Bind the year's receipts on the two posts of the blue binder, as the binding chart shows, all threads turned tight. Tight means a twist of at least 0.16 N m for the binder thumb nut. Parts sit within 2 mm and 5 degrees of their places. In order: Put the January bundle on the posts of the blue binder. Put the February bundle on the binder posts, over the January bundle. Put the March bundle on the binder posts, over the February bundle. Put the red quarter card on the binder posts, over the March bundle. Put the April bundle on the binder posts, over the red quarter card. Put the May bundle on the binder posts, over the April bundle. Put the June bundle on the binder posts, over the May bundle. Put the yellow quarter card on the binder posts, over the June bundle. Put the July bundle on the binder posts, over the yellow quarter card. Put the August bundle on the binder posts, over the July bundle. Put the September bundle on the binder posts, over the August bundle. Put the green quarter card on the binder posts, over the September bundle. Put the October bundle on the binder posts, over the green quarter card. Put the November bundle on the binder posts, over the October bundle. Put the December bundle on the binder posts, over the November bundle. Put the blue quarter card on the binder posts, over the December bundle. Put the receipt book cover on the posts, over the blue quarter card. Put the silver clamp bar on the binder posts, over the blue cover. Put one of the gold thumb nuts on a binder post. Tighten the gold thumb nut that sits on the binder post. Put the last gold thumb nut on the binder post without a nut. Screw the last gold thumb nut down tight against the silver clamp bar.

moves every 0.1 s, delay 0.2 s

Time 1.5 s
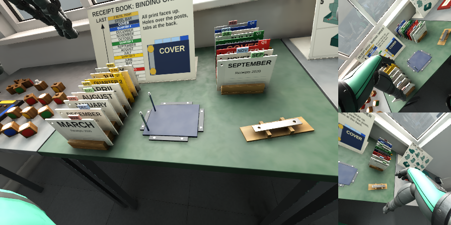C543 R537510291500600500547501588096t515488623i521606624m504606625r487607622l472604602e591486221 L449512306499600500454500411096t515512623i521394624m504394625r487393622l472396602e384529278 E530524

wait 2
Li501500500r500511501l500502501
Li502500500m501500500r500542494l502524507
Li502500500m502500500r502563467l506554496
Lm502500500r503551448l507561468
Lr502523457l505539455
Ll501510466
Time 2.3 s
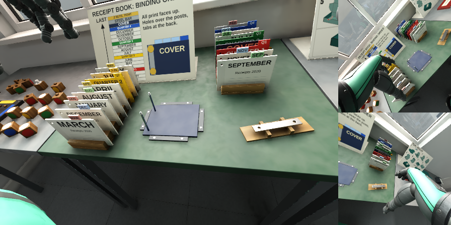C543 R537510291500600500547501588096t515488623i521606624m504606625r487607622l472604602e591486221 L449512306499600500454500411096t515512623i523395624m505394625r488437613l474423609e384529278 E530524

Ll500499484
Lr500500498
Lr500499496l501500496
Ri501500500r500489501l500498501 Lr500500498
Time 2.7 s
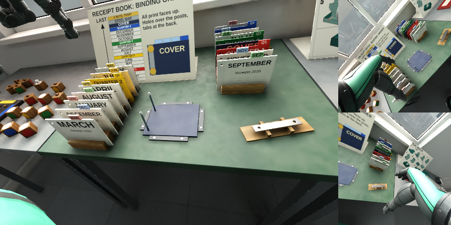C543 R537510291500600500547501588096t515488623i521606624m504606625r487607622l472604602e591486221 L449512306499600500454500411096t515512623i523394624m506394625r490460571l478461563e384529278 E530524

Ri502500500m501500500r500458494l502476507 Lr500500498
Ri502500500m502500500r502437467l506446496 Lr500500498
Rm502500500r503449447l507439468
Rr502477457l505462455
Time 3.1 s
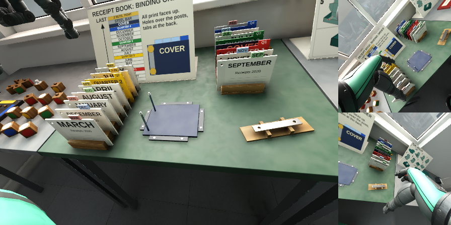C543 R537510291500600500547501588096t515488623i522605624m504606625r487590622l472598605e591486221 L449512306499600500454500411096t515512623i523394624m506394625r490460568l479461560e384529278 E530524

Rl501489465
Rr500500496l500500486
Ri501498501r500501495l500501494 Li501502501
R500498500t500506501i500491501m500494500 L500498500t500494501i501509501m500506500
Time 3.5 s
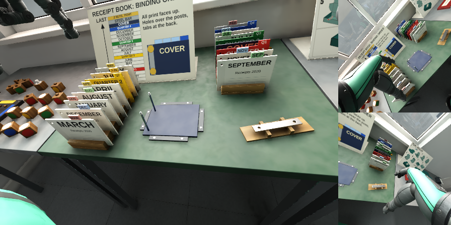C543 R537510291500600500547501588096t515488623i523606624m506606625r490539571l479538566e591486221 L449512306499600500454500411096t515512623i523394624m506394625r490460566l479461559e384529278 E530524

R500497500t500511501i500486501m500488500 L500497500t500489501i500514501m500512500
R500497499t500511501i500488500m500488500 L500497499t500489501i500512500m500512500
R500498499t500512500i500490500m500488500 L500498499t500488500i500510500m500512500
Rt500513500i500489500m500488500 Lt500487500i500511500m500512500
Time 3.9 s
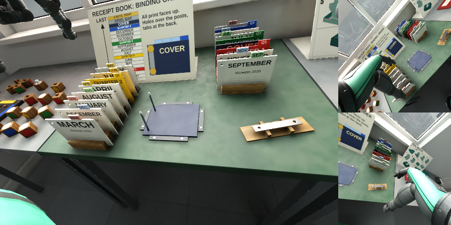C543 R537510291500600500547501588094t515491624i523599626m506603625r490540567l478539560e591486221 L449512306499600500454500411095t515509624i524401626m506397625r490460566l479461559e384529278 E530524

Rt500512500i500489500m500488500 Lt500488500i500512500m500512500
Rt500513500i500489500m500488500 Lt500487500i500511500m500512500
Rt500511500i500488500m500488500 Lt500489500i500512500m500512500
Rt500510500i500488500m500488500 Lt500490500i500512500m500512500
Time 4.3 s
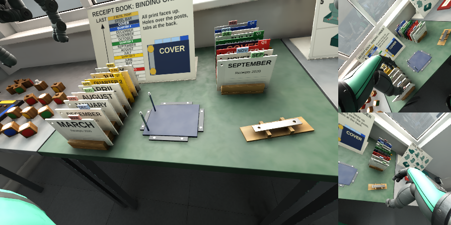C543 R537509291500600500547501588059t515509624i523582626m506585625r490540566l478539560e591486221 L449511306499600500454500411059t515491624i524418626m506416625r490460566l479461559e384528278 E530524

Rt500509500m500488500 Lt500491500i500513500m500512500
Rt500509500i500494500m500495500 Lt500491500i500506500m500512500
R500499500t500503500i500496500m500495500 L500499500t500490500i500505500m500505500
R499494499t500504500e501502506 L499494499t500500499e499495499
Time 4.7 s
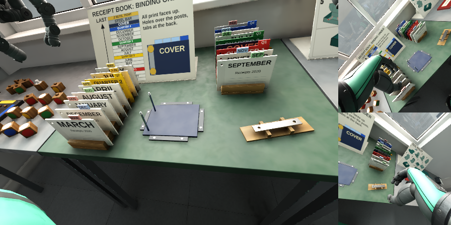C543 R537509291500600500547501588032t515522624i523568626m506569626r490540566l478539560e591486221 L449511306499600500454500411032t515478624i524433626m506431625r490460566l479461559e384528278 E530524

R498485497501500500500t500502499i500497499m500498499l501500499e501501510 L499486498501500500500t501490497i499508498m500506498r500500499l500500499e498488496
R498477497t501512497i499494498m500494498r500500498l501500498e500495509 L499479497t500499500i500501500m500502500r500499500l500500501e497479494
R499474497t500501500i500499500m500499500r501500500l501500500e498491508 L499475497t500498501l500500501e495473491
R499471498t500507498i500498499m500496499r500500499l500500499e496488507 L499470498i500498500m500499500e494467489
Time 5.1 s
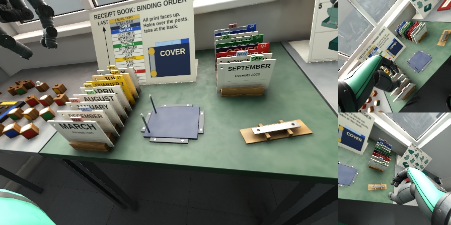C543 R537509292500600500547500588022t515527624i523564625m506565625r490540566l479539560e592489224 L449511306499600501454501411018t515471623i524439625m506437625r490460566l479461559e384528278 E530524

R500474500500500499500t499496502i501504501m500503501r500500501l500500501e496487504 L500473499500500499500t501489497i499506498m500506498r500500498l500500499e495469490
R500479501e496487501 L500479500t500498500i500499500m501500500r500501500l501500500e496477493
R500484500500500500500e497490501 L501484501500500500500m500498501e497481494
R500483501t500499500e498490501 L501483501i501496501r500500501e496478493
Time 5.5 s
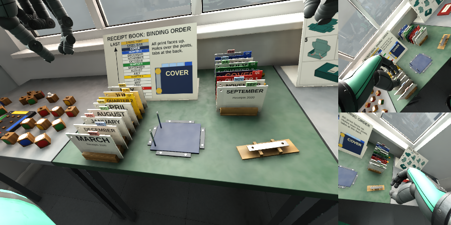C539 R541511297500600501548499587013t515533623i523561624m506562624r490540565l479539559e593498232 L453513313500600501453501412012t515467624i523441625m506440624r490459566l479461560e386529282 E530524

R501483500e497489500 L500482500e496478494
R500484500e497489500 L500484500t500501500e497480495
R500483501e496490501 L500483500e497478494
R501484501e496492502 L500484501e497477494
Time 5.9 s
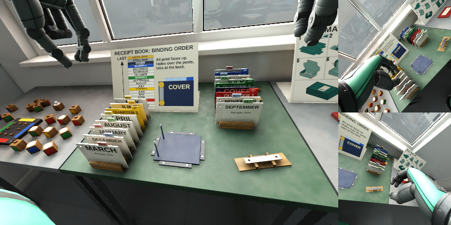C537 R544514301500600501549499587020t515530624i524564625m506565625r490540566l479539560e594504236 L456517318500600501452501412014t515467624i524439625m506438625r490460566l479461560e387530284 E530524

R501485501e496494503 L501485502500500500500e496478493
R501488501499500501500e496497504 L501487502e497481495
R501494502e497502505 L501492501500500500500e500489500
R501500502e498506505 L501498501e502497503
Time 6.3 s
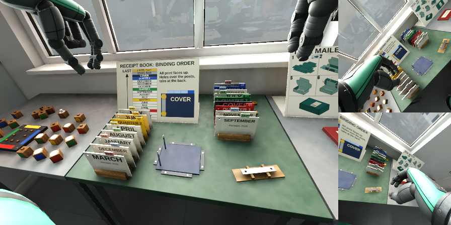C535 R547517306500600501549499587020t515530624i524564625m506565625r490540566l479539560e595510240 L459520322500600501452501412014t515468624i524439625m506438625r490460566l479461560e388531285 E530524

Le501501503
hold
L500499499500500500500
hold
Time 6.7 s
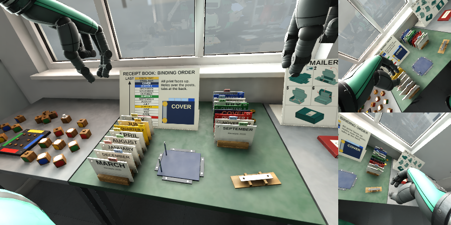C534 R548522309499600499549501587020t515530624i524564625m506565625r490540566l479539560e595517244 L460524325500600501451500413014t515468624i524439625m506438625r490460566l479461560e389534288 E530524

B502498501
B507491505
B515482510
L505499501500500501500 B524473515
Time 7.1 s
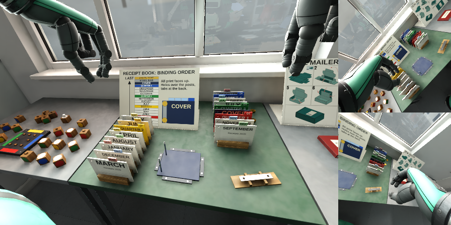C534 R548522308500600500549501587020t515530624i524564625m506565625r490540566l479539560e596517244 L460524325500600500451500413014t515468624i524439625m506438625r490460566l479461560e389534288 E530524

L506499501 B530466518
B534461521
B537459523
B538458523
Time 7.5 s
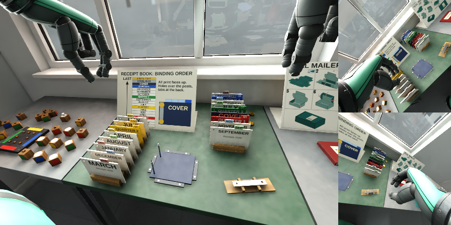C534 R548522308500600500549500587020t515530624i524564625m506565625r490540566l479539560e596517244 L460524325499600501451500413014t515468624i524439625m506438625r490460566l479461560e389533288 E530524

B535460522
B531464520
B526470516
B519478511
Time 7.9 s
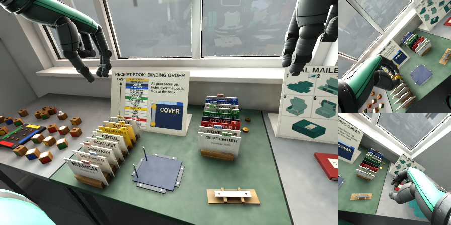C534 R548522308499600500549501587020t515530624i524564625m506565625r490540566l479539560e595517244 L460524325499600500451500413014t515468624i524439625m506438625r490460566l479461560e388533288 E530524

B510488506
hold
hold
hold
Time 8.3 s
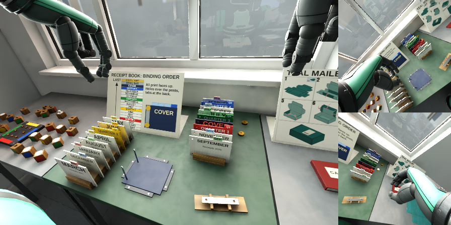C534 R548522308499600500549501587020t515530624i524564625m506565625r490540566l479539560e594517244 L460523325499600500451500413014t515468624i524439625m506438625r490460566l479461560e388533287 E530524

hold
hold
hold
hold
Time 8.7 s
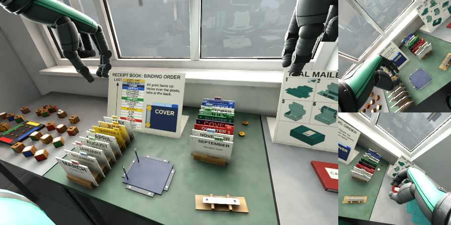C534 R548522308500600500549500587020t515530624i524564625m506565625r490540566l479539560e596517244 L460524325499600501451500413014t515468624i524439625m506438625r490460566l479461560e389533288 E530524

hold
R501500500
R507503502498499498500
R516508504495497495500
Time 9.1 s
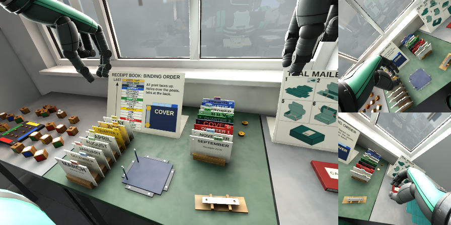C534 R548522308500600500549501587020t515530624i524564625m506565625r490540566l479539560e595517244 L460524325499600501451500413014t515468624i524439625m506438625r490460566l479461560e389533288 E530524

R526513506492495493500
R537519507489492491500
R548524507486490489500e512504489
R557528505483489487500e513504487
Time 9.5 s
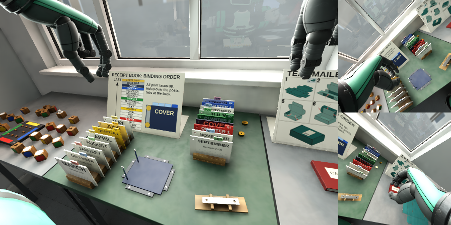C534 R553524309504600495547503588020t515530624i524564625m506565625r490540566l479539560e597518243 L460524325499600501451500413014t515468624i524439625m506438625r490460566l479461560e389533288 E530524

R564529502481488487500e513506487
R568532497479487488500e513507487
R569532493478486490500e513508486
R567530488478486492500e513508484
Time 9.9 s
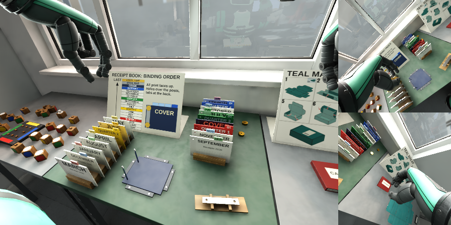C534 R579536311525592471533520592020t515530624i524564625m506565625r490540566l479539560e602520238 L460524325499600501451500413014t515468624i524439625m506438625r490460566l479461560e389533288 E530524

R563527485480487493500e511507487
R556524484482488495500e510506486
R545520484485490497500
R533514487489493498500
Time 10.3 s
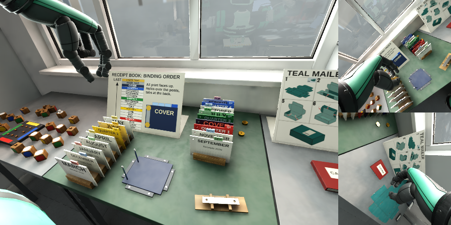C534 R608548306543576451519545587020t515530624i524564625m506565625r490540566l479539560e607523232 L460524325499600501451500413014t515468624i524439625m506438625r490460566l479461560e389533288 E530524

R521508491493496498500
R509503496497498499500
hold
hold
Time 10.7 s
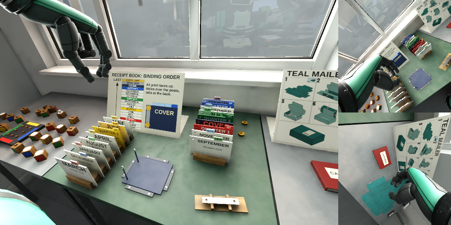C534 R623555300550566444512559580020t515530624i524564625m506565625r490540566l479539560e610526229 L460524325499600501451500413014t515468624i524439625m506438625r490460566l479461560e389533288 E530524

hold
R504499504501496497500
R513497512503489491500
R523492522505479483500
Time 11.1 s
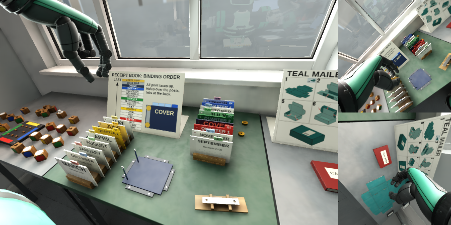C534 R624555300552565444511560579020t515530624i524564625m506565625r490540566l479539560e610526229 L460524325499600501451500413014t515468624i524439625m506438625r490460566l479461560e389533288 E530524

R528484532505470475500
R527476539504464467500
R521468542501460462500e505495488
R510464540498460460500
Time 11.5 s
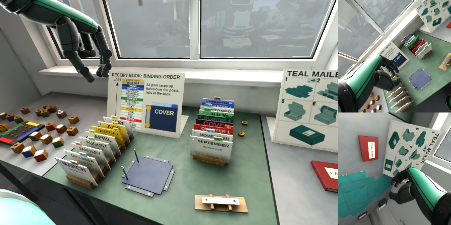C534 R634551309578552465501554584020t515530624i524564625m506565625r490540566l479539560e611526227 L460524325499600501451500413014t515468624i524439625m506438625r490460566l479461560e389533288 E530524

R499465535496464462500
R491472527496472468500
R490482517497481478500
R494491508498490488500
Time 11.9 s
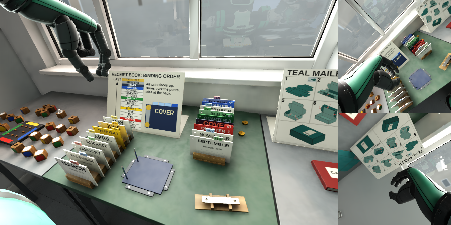C534 R640534329598496520486562578020t515530624i524564625m506565625r490540566l479539560e612524222 L460523325499600501451500413014t515468624i524439625m506438625r490460566l479461560e389533287 E530524

hold
hold
hold
R497499501500499499500
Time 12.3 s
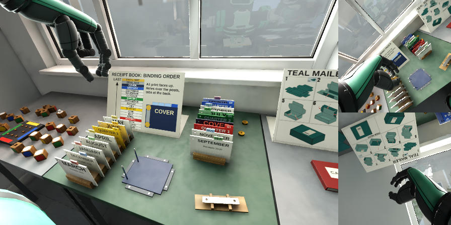C534 R637530333593482533487566574020t515530624i524564625m506565625r490540566l479539560e613523221 L460523325499600501451500413014t515468624i524439625m506438625r490460566l479461560e389533287 E530524

R487496507498495495500
R470492515495489488500
R449488523492482479500e495500511
R427485527490475471500e493500515
R406483527490470464500e491498517
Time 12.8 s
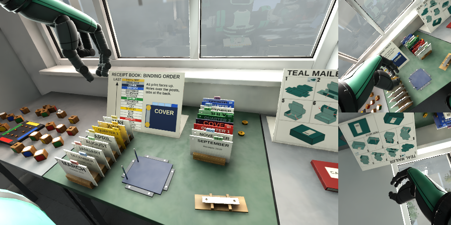C534 R633529335590478538486568572020t515530624i524564625m506565625r490540566l479539560e612523222 L460523325499600501451500413014t515468624i524439625m506438625r490460566l479461560e389533287 E530524

R389483522491467457500e489497519
R376486513494465452500e488498520
R370490500499465450500e487498520
R370494485504466451500e487499519
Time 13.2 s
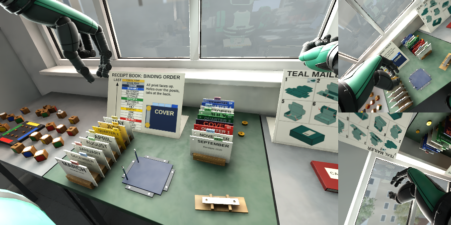C534 R592521349543450575500583556020t515530624i524564625m506565625r490540566l479539560e609523229 L460524325499600500451500413014t515468624i524439625m506438625r490460566l479461560e389533288 E530524

R379499473507469455500e485498519
R394502465510472460500e488499515
R414504464511476467500e490500512
R437505468510482475500e492500509
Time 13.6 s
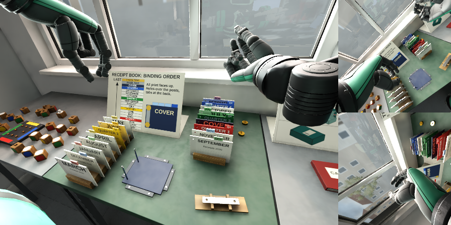C534 R534518345465445576527571565020t515529624i524564625m506565625r490540566l479539560e603521238 L460523325499600500451500413014t515468624i524439625m506438625r490460566l479461560e389533287 E530524

R461503478507489484500e496499505
R483502489503494493500
R496500497501498498500
hold
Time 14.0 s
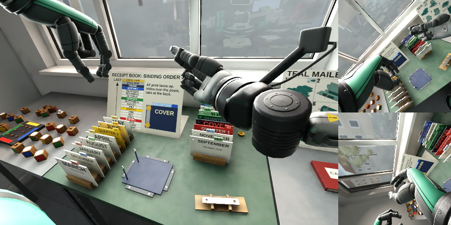C534 R504520332428458555532550581020t515529624i524564625m506565625r490540566l479539560e599521242 L460524325499600501451500413014t515468624i524439625m506438625r490460566l479461560e389533288 E530524

hold
R500500500
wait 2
L500500500
L500500502499500499500
L499501504498500499500
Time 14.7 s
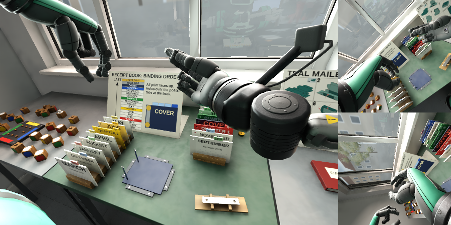C534 R503520331426458553531549582020t515529624i524564625m506565625r490540566l479539560e599521242 L460523325499600501451500413014t515468624i524439625m506438625r490460566l479461560e389533288 E530524

L498501505496500499500
L498502507495500498500
L497503509495500497500e503506505
Re500499501 L497504511494500497500e504508507
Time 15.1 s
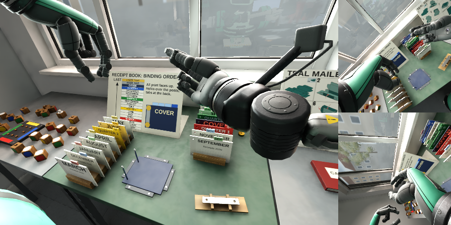C534 R503520331426458553531549582020t515529624i524564625m506565625r490540566l479539560e599521242 L460524326501600497451498413014t515468624i524439625m506438625r490460566l479461560e389533288 E530524

L497504512493500497500e504505505
L498505513492500496500e503504506
R500499499 L498506515492501496500e504504507
Re500500501 L499506516492501496500e505503507
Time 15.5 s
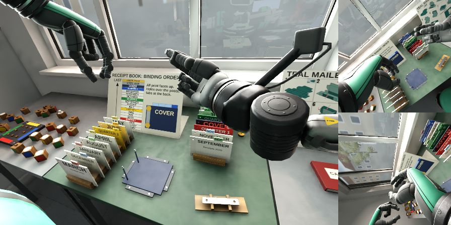C534 R503521331426458553531549582020t515529624i524564625m506565625r490540566l479539560e599521242 L459526331505599488451492413014t515468624i524439625m506438625r490460566l479461560e390536290 E530524

L499507517491500497500e505502508
Re500499501 L499508518490500497500e506501508
L500509519491501497500e506499509
L500510519491501497500e506499509
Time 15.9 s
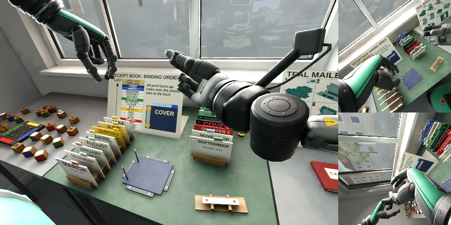C533 R503521331426458553531549582020t515529624i524564625m506565625r490540566l479539560e599521242 L458529337511596475450484415014t515468624i524439625m506438625r490460566l479461560e392537293 E530524

L500510519491500498500e507498509
L500510519491500499500e507496509
L499509518492499499500e507494509
L498508518493499499500e506492508
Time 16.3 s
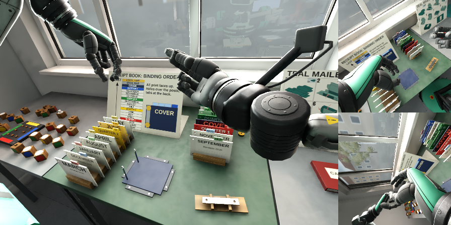C534 R503520331426458553531549582020t515529624i524564625m506565625r490540566l479539560e599521242 L458532345515591461448474419014t515468624i524439625m506438625r490460566l479461560e396537297 E530524

L496509518493498500500e506491507
L495507518494498501500e507490507
Re501499500 L493506517494497502500e507489505
Re501500500 L491505516495496502500e506488504
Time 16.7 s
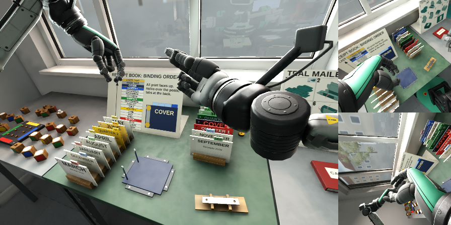C534 R503520331426458553531549582020t515529624i524564625m506565625r490540566l479539560e599521242 L457536352517585451448465422014t515468624i524439625m506438625r490460566l479461560e399534300 E530524

L488503515496496502500e505489502
Re501503500 L487501514497496502500e505488500
L485500513498495502500e503489499
L483499512498494502500e503489499
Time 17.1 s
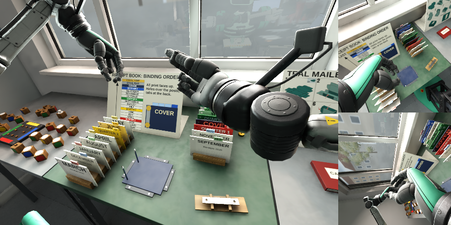C534 R503521331426458553531549582020t515529624i524564625m506565625r490540566l479539560e599521242 L454538359517581444453457423014t515468624i524439625m506438625r490460566l479461560e402529302 E530524

L483497510498495502500e502489498
L482498508499495502500e501490498
L482497507500495502500e500491497
L484496506500495502500e501492499
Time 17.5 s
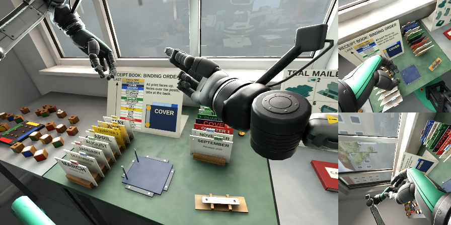C534 R503520331426458553531549582020t515529624i524564625m506565625r490540566l479539560e599521242 L447537364520579443460453421014t515468624i524439625m506438625r490460566l479461560e403523302 E530524

L486496505500496502500e501493499
L488497504500497502500e501493498
L491497502500497501500e500495498
L494498501
